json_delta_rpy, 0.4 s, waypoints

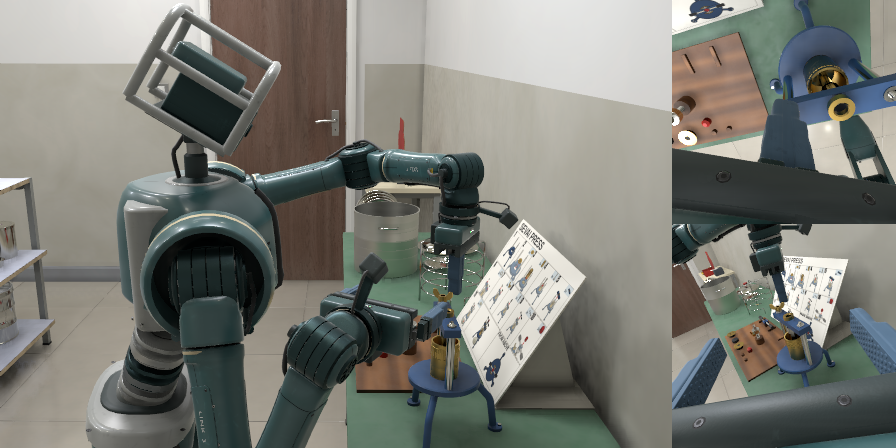R 301 -279 324, 60 79 -7, 80 -61 -3, 110. L 470 -24 244, 0 1 -100, -61 -80 0, 0. Base. Camera 87 -1098 655, 15 96 -26, 99 -15 0

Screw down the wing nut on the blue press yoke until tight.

{"left": {"position": {"x": -21.2, "y": -17.1, "z": -0.3}, "rotation": {"roll": -0.3, "pitch": -0.2, "yaw": 0.0}}, "base": {"forward": 0.0, "left": -0.1, "turn_left": 0.0}}
